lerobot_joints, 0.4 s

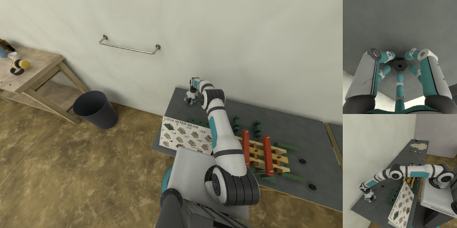R joints -18 83 45 0 52 -69, 725 223 23, 0 0 -100, 5 100 0, 48, tips 0 -32 147, 31 -10 147, 19 26 147, -19 26 146, -31 -10 147. Torso joints 820. Base. Camera 8 208 949, 48 14 -86, 29 -96 0
{"j1.pos": -18.4, "j2.pos": 82.6, "j3.pos": 45.2, "j4.pos": 0.3, "j5.pos": 52.0, "j6.pos": -69.1, "grip.pos": 30, "thumb_x.pos": 0.0, "thumb_y.pos": -32.3, "thumb_z.pos": 146.9, "index_x.pos": 30.6, "index_y.pos": -9.6, "index_z.pos": 146.6, "middle_x.pos": 19.0, "middle_y.pos": 25.8, "middle_z.pos": 146.6, "ring_x.pos": -18.7, "ring_y.pos": 25.9, "ring_z.pos": 146.3, "little_x.pos": -30.6, "little_y.pos": -9.7, "little_z.pos": 146.7, "t1.pos": 819.7, "forward.pos": 0.0, "left.pos": 0.0, "turn_left.pos": 0.0}

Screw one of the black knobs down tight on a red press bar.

{"j1.pos": -18.4, "j2.pos": 83.2, "j3.pos": 44.7, "j4.pos": 0.3, "j5.pos": 51.9, "j6.pos": -69.1, "grip.pos": 30, "thumb_x.pos": 0.0, "thumb_y.pos": -30.4, "thumb_z.pos": 146.9, "index_x.pos": 29.2, "index_y.pos": -9.2, "index_z.pos": 146.6, "middle_x.pos": 18.1, "middle_y.pos": 24.4, "middle_z.pos": 146.6, "ring_x.pos": -17.8, "ring_y.pos": 25.0, "ring_z.pos": 146.4, "little_x.pos": -28.8, "little_y.pos": -9.3, "little_z.pos": 146.8, "t1.pos": 819.7, "forward.pos": 0.0, "left.pos": 0.0, "turn_left.pos": 0.0}
